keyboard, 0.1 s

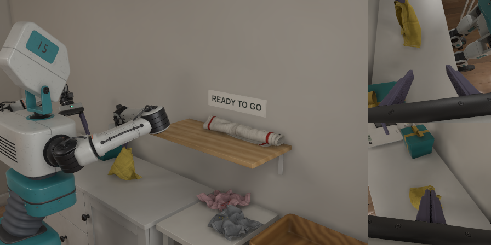R -287 620 1701, -11 76 64, 99 0 17, 2. L -537 617 1851, 37 85 -37, -71 0 -71, 85. Base. Camera 839, 0 29 96, 100 1 0

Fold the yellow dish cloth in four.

R> d6 f1 s13 k1 e2 x2 L> d14 s2
